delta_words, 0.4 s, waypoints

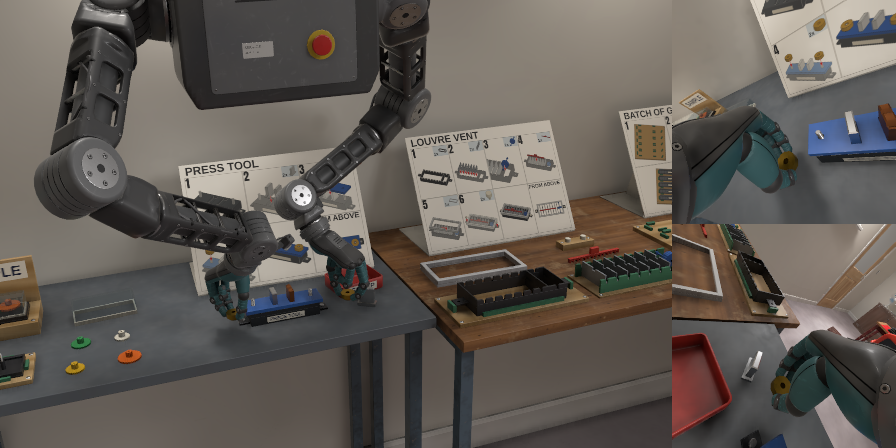R -2 687 1354, 0 100 2, 88 1 -47, 22, tips 14 28 124, 24 65 125, 6 66 125, -10 43 56. L -233 686 1282, 0 100 0, 72 0 -69, 22, tips 15 -28 124, 24 -66 125, 6 -65 125, -10 -43 56. Base. Camera 737, -1 37 93, 100 4 0

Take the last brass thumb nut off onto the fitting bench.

R right 5 down 32 near 1 tipaway 0 close 15t502515496i499492498m500492497r500499500 L left 1 down 32 tipaway 0 close 15t501484496i498508498m500508497r500501500 B500500500
